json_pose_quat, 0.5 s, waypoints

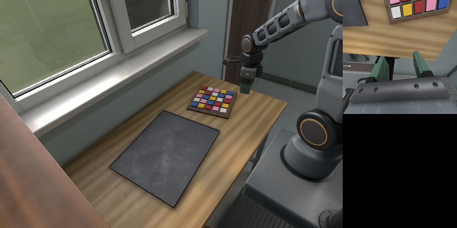R 363 -159 188, 0 0 -100, 28 -96 -1, 60. Base. Camera 106 545 689, 54 -51 -67, -75 -66 -9
{"arm": {"position": [0.363, -0.159, 0.188], "rotation": [0.003, -0.990, -0.142, 0.002], "gripper": 0.060}, "base": [0.000, 0.000, 0.000]}

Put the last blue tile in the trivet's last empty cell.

{"done": true}
